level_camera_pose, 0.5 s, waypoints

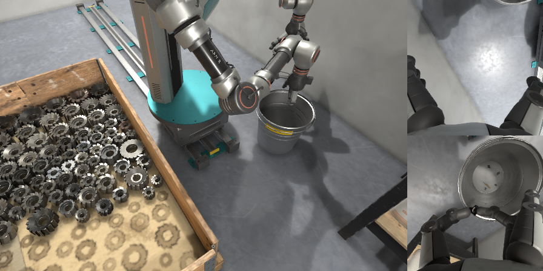R 374 735 809, -1 100 0, 19 0 98, 10, tips 0 -17 129, 23 92 138, 0 11 130, -23 92 138. L 446 699 1173, 0 100 0, -99 0 -17, 126, tips 0 102 125, 23 -102 129, 0 -102 129, -23 -100 130. Base. Camera 960, 0 77 64, 100 1 0
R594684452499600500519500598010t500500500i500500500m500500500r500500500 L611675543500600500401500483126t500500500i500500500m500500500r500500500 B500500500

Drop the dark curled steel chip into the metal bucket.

R601704466500600500502500600000t500503498m500495497 Li500499500m500499500r500498498
